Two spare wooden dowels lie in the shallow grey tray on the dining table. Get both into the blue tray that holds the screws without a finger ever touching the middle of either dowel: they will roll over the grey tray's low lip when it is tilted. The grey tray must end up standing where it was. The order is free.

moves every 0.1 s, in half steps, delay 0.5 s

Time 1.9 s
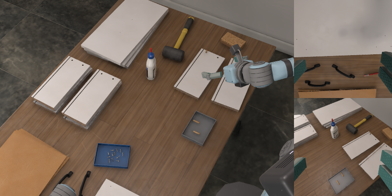C555 R557748456466567566591504542120e636703421 L438799341500600500450500414120e488761312

hold
R497500500
R489498501501498506500
R475492503502494514500
R458488505503490522500
R439484506504486531500
R425476502504480541500
R415470495505474549500
R408462484504468554500
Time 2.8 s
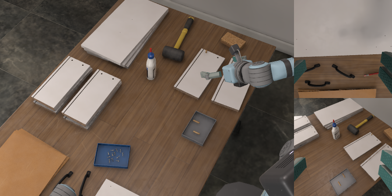C555 R554748457462565566589508544120e636704422 L438799341500600500450500414120e488760312

R409458470502462555500
R415456453501456557500
R424460435500448556500
R440470418499440550500e496596528
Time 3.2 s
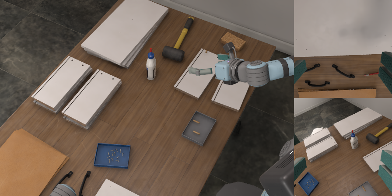C555 R539743457437549560577531556120e635710426 L438799341500600500450500414120e488761312

R460488402499436543500e496602522
R480512390501432531500e497600513
R500544383504430518500e495600506 Le501500498
R517576381508432503500e496598499 Le500500500
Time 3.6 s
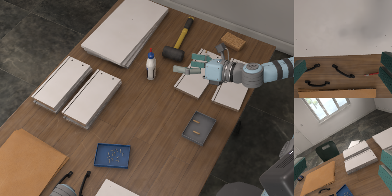C555 R519734446406514530533556576120e634721431 L438799341500600500450500414120e488760312

R530602391513438487500e497588490 Le500500500
R538624403518446474500
R539640424526458464500
R538642446531470461500
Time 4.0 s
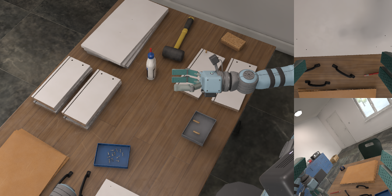C555 R516737425401495488487557581120e633742435 L438799341500600500450500414120e488761312

R532638472535484456500
R527630495537498456500
R520616520538510458500
R516602541538520461500
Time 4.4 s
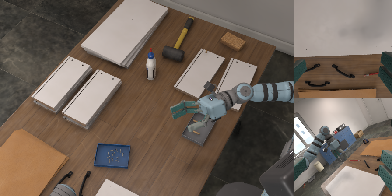C555 R524766403415516450463550578120e632762431 L438799341500600500450500414120e488760312

R512584555534528466500
R512570565532536472500
R513554571530540475500
R516540571526544480500
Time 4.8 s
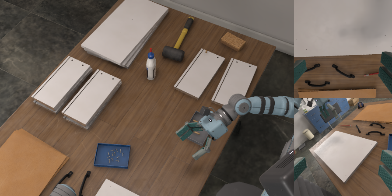C555 R528791402423548457475540588120e631775426 L438799341500600500450500414120e488760312

R515526568522544484500
R516516561519540489500
R518508552516538492500
R518504542514532495500
